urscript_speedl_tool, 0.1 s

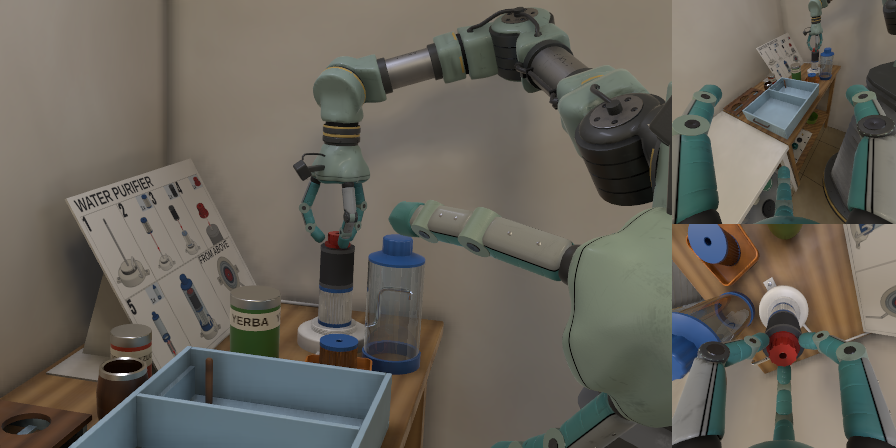R 15 314 1288, 0 100 0, -33 0 94, 40, tips 0 -28 147, 24 14 146, -24 14 147. L 108 143 435, -37 28 89, 83 -34 45, 142, tips 0 82 147, 71 -41 147, -71 -41 147. Base. Camera 498, 1 22 97, 100 -4 0

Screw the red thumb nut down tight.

speedl(in_tool([-0.004, 0.001, -0.004, -0.01, -0.01, -0.93]), a=5) # right
rq_move(202) # right
set_thumb([0.000, 0.096, 0.001]) # right
set_index([-0.070, -0.041, 0.001]) # right
set_middle([0.075, -0.042, 0.003]) # right
speedl(in_tool([0.000, 0.000, 0.000, 0.00, 0.00, 0.00]), a=5) # left
rq_move(0) # left
set_thumb([0.000, 0.000, 0.000]) # left
set_index([0.000, 0.000, 0.000]) # left
set_middle([0.000, 0.000, 0.000]) # left
set_base([0.000, 0.000, 0.00])
